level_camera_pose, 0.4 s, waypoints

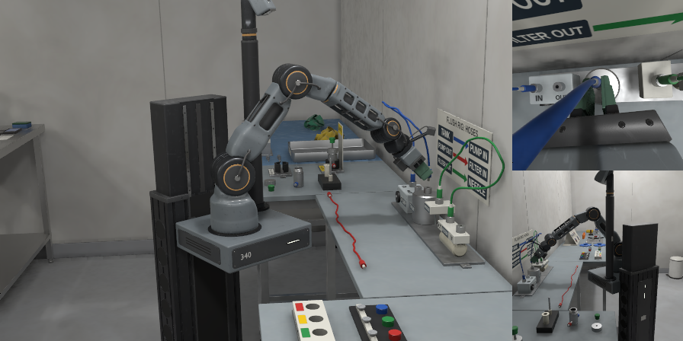R 504 499 1964, 66 75 8, 12 0 -99, 14. Base. Camera 665, -1 23 97, 100 4 0
R626625741566575508512500401014 B500500500

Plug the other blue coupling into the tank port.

R626626741566575508512500401000
